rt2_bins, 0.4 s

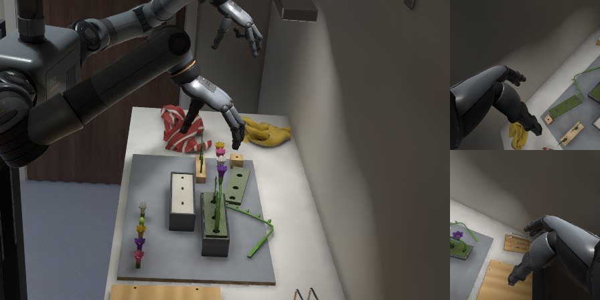R 560 -231 441, 0 0 -100, 100 0 0, 96, tips 17 -13 122, 29 106 123, 6 107 125, -18 107 121. L 526 302 445, 0 0 -100, -100 0 0, 96, tips 17 13 122, 29 -106 123, 6 -107 125, -13 -40 72. Base. Camera 752 -1475 1092, -11 87 -48, 98 18 9

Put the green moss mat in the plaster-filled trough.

0 128 128 128 128 128 128 0 128 128 128 128 128 128 128 128 128 128 128 128 131 126 111 128 128 119 35 128 119 130 127 137 129 128 138 128 128 128 125 128 128 128
